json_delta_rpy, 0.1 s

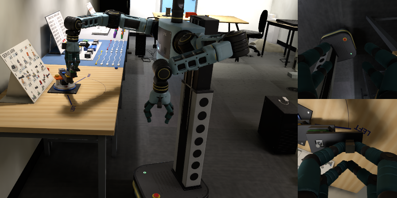R 590 -85 215, 7 0 -100, -21 98 -1, 8, tips 19 -8 129, 19 16 130, -19 5 130, -19 -5 130. L 283 440 135, -6 -16 -98, 94 -35 0, 54, tips 19 35 131, 19 -35 131, -19 -35 131, -19 35 131. Base. Camera 691 1514 674, -30 -88 -37, -95 30 6

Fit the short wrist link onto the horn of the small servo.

{"right": {"grip": 0.09, "thumb": {"thumb_x": 0.0, "thumb_y": -1.1, "thumb_z": 0.1}, "index": {"index_x": 0.0, "index_y": 3.3, "index_z": 0.1}, "middle": {"middle_x": 0.0, "middle_y": 1.2, "middle_z": 0.1}, "ring": {"ring_x": 0.0, "ring_y": -3.2, "ring_z": 0.1}}}
